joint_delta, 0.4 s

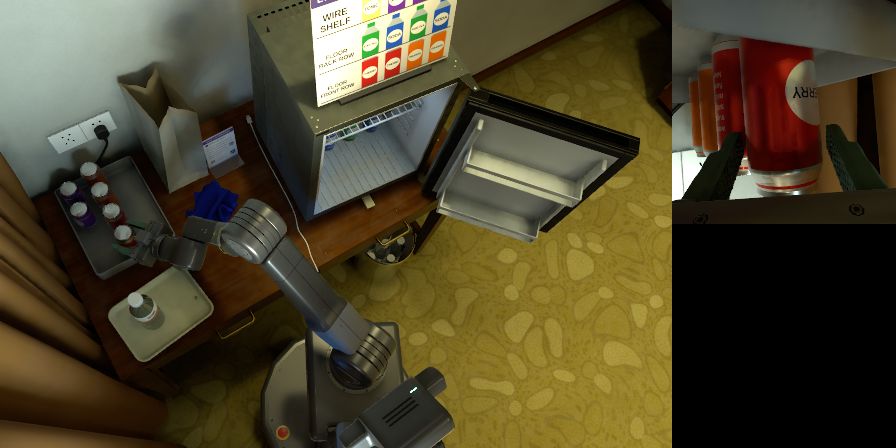R joints -51 53 85 154 28 -162, 417 612 870, 41 83 -38, -90 44 0, 65. Torso joints 399. Base. Camera -166 204 2343, 38 -10 -92, -6 -99 9

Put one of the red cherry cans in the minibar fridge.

R499500503512500491481
